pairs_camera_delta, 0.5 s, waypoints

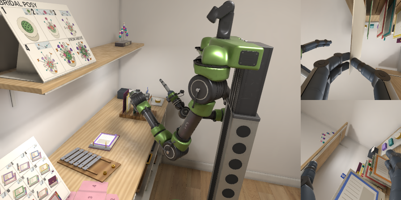R 102 -77 1524, -41 -50 76, 37 67 64, 126, tips 0 -81 142, 12 79 144, -12 79 143. L -34 -31 1469, 43 -6 90, -89 -23 40, 0, tips 0 8 144, 12 -7 146, -12 -7 147. Base. Camera 760, 6 -93 -36

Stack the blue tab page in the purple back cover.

R: position x=+0 y=+0 z=+0 index index_x=+0 index_y=+1 index_z=+0 middle middle_x=+0 middle_y=+1 middle_z=+0 | L: position x=-8 y=-59 z=-8 rotation rx=-14.8 ry=+12.6 rz=+14.8 thumb thumb_x=+0 thumb_y=-24 thumb_z=-14 index index_x=+0 index_y=+18 index_z=-9 middle middle_x=+0 middle_y=+20 middle_z=-10 | base forward=+0 left=+0 turn_left=+0.0
